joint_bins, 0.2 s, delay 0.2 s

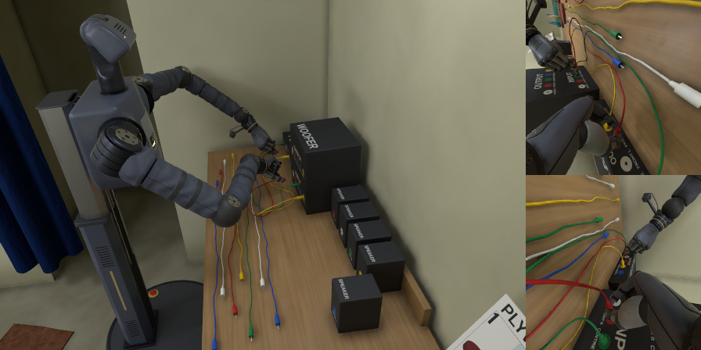R joints 49 9 -81 84 17 -40 -18, 550 142 75, 70 1 -72, -2 100 0, 0, tips 14 37 125, 16 59 127, 7 45 65, -10 43 58, -21 41 52. L joints 74 67 -115 77 -12 24 13, 573 420 50, 72 11 -69, 4 98 20, 1, tips 14 -35 124, 16 -58 126, 7 -44 65, -10 -42 58, -21 -41 52. Torso joints 724. Base. Camera 335 -1157 915, 10 84 -53, 98 -16 -7

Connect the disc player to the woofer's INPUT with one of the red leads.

131 126 127 120 133 132 125 0 128 128 128 128 128 128 128 128 128 128 128 128 128 128 128 127 123 129 120 129 131 129 0 128 128 128 128 128 128 128 128 128 128 128 128 128 128 128 128 128 128 128
